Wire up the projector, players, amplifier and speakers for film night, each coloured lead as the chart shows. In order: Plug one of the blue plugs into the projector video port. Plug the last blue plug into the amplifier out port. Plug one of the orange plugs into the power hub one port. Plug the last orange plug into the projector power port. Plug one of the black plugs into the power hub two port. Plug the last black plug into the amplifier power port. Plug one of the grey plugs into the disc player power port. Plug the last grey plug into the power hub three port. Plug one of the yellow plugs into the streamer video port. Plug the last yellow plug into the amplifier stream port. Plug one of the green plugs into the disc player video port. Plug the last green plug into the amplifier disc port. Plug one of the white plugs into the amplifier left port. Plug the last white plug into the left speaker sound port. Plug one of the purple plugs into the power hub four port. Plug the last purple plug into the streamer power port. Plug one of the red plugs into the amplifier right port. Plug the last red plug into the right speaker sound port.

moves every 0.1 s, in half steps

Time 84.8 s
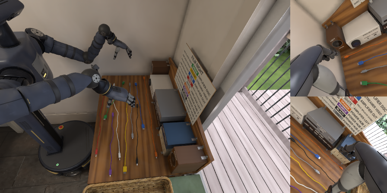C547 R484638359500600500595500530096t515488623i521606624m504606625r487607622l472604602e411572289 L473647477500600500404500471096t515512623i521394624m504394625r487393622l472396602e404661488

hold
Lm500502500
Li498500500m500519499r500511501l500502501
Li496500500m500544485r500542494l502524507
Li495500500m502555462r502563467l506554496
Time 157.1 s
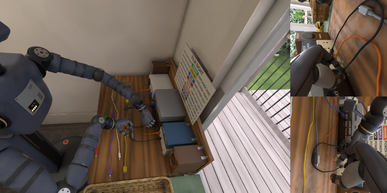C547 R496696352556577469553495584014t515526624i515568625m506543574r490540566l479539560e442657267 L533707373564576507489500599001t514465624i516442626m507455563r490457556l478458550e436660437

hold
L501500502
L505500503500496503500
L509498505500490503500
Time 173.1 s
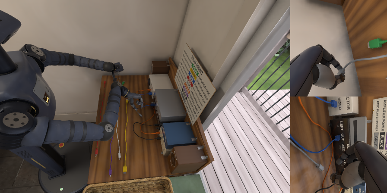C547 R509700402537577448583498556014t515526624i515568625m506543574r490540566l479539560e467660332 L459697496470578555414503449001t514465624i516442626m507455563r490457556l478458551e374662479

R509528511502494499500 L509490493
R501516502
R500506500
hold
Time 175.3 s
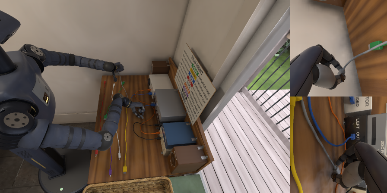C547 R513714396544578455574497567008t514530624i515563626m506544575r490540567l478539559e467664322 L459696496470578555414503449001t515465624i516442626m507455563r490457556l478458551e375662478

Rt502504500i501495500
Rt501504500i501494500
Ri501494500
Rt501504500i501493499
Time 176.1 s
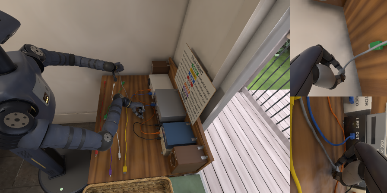C547 R514714396544578455574497567001t515534624i516557626m506544573r490540565l479540558e467664322 L459696496470578555414503449001t515465624i516442626m507455563r490457556l478458551e375662478

R501476494501498502500t503526489i505473486m500500497r500500497l501501497 L522476493500502500500
R503456490500490500500t503523491i504478490m500500497r500500497 L533464484500514500500
R504446486500480500500t503515495i502486494m500500497r500500497l500500498 L542456472501528502500
R508446481502474499500t504512496i501489496m500500497r500500497l500500498 L546456461501536502500
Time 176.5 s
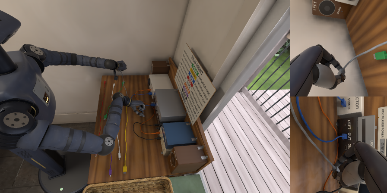C547 R514705394548578460567497574001t514534624i517557626m506544569r490540561l479540555e470662316 L467688492477577559408502461001t515465624i516442626m507455563r490457556l478458551e379661478

R509450475502472499500m500500497r500500497l500500498e524468437 L548460451500538500500
R512458470502470499500t503512496m500500497l500501498 L552464443500538500500
R515464468502470499500m500500497r500501497l500501498 L551470436500538500500e529488498
R517468464502472499500 L554472429500538500500
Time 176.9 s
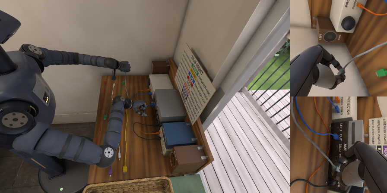C547 R518696388557578472549495587001t515534624i517557626m506544565r490541558l478541553e474655301 L479681479494577563401502488001t515465624i516442626m507455563r490457556l478458551e385658478

R517470461502472499500m500501497l500501498 L554474424500538500500
R519476457500472500500r499501499 L556478417500538500500
R520480454500472500500 L556482412500538500500
R521484453502472499500 L554486411500538500500
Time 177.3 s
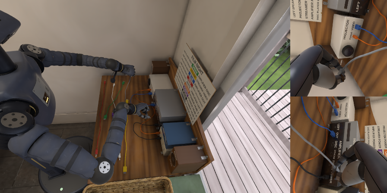C547 R522691379562577485530495595001t515534624i517557626m506545563r490542557l478542551e474649286 L492676461512577563401502517001t515465624i516442626m507455563r490457556l478458551e394658474

R521488453502472499500r500501499 L554488411500536500500
R521492453502474499500 L553490409502536499500
R520494451502474499500 L552494408500536500500e546492474
R521498450501472502500 L551496406500536500500
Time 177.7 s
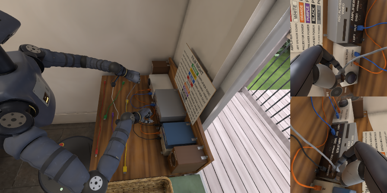C547 R526689369564577499510494599001t515534624i517557626m506545563r490542556l478542551e472642272 L504675441528577558409501542001t515465624i516442626m507455563r490457556l478458551e404657468

R521502450500472500500 L549498407499536498500t502485495i503514495
R521506450502472499500 L548502406500536500500t501486496i502513496
R520508451502474499500e495444468 L546504407500536500500t502484494i503516494
R520508451502480499500t503513496i502487495r500501500 L545508408500538500500t503482494i503519493
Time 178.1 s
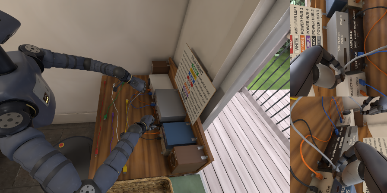C547 R531690359564576512490493599001t515534624i517557626m506545563r490542556l478542551e470632263 L515675420542576549424501565001t514464624i517442626m507455563r490457556l478458551e414656460

R520510454500486500500t502512497i501488496 L543510410500538500500t503479492i503522491
R518516455t502512496 L540512415500538500500t503477491i503524489
R516516456 L536514417499538498500t505475490i499526487
R512522460501500502500 L531518424499538498500t510476490i496526486
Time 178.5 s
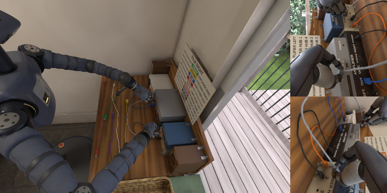C547 R534694349563576515486493599001t515535624i516557626m506545563r490543556l478542551e469625259 L524678401554576535445501584000t508462623i518443626m507455563r490457556l478458551e422654452

R510522464 L527520428500538500500t513475490i502527487
R507526467500500500500 L523522436500538500500t514474489i504526488
R505528468 L521524443500538500500
R500530474 L515526452500538500500
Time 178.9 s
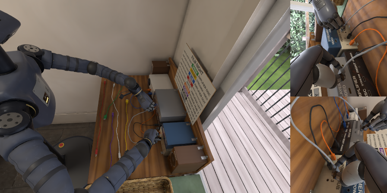C547 R536699342563576515486492599001t515535624i516557626m506545563r490543556l478542551e466630256 L529683387562576519470500595000t517464625i516442626m507455563r490457556l478458551e427652444

R498532478 L509528460500538500500
R495538484 L501536469500530500500t502473488
R493540488 L499540476500520500500t500480492i504520492
R505526493 L507528489t498488496i502513496m500499499
